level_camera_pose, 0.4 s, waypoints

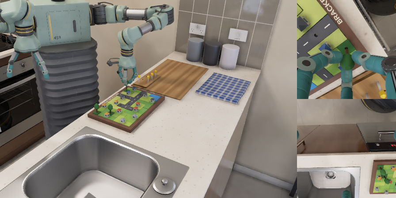R -446 460 999, 0 100 0, 87 0 50, 142, tips 0 -82 147, 71 41 147, -71 41 147. L -84 621 1262, -1 100 2, -81 -2 58, 17, tips 0 18 146, 13 -7 146, -15 -8 146. Base. Camera 694, 2 49 87, 100 -5 0
R389615500500600500587500550142t500500500i500500500m500500500 L479655565499600502419498558017t500500500i500500500m500500500 B500500500

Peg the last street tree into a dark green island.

L479656565499600502419498558002t500495498i492504496m506504497
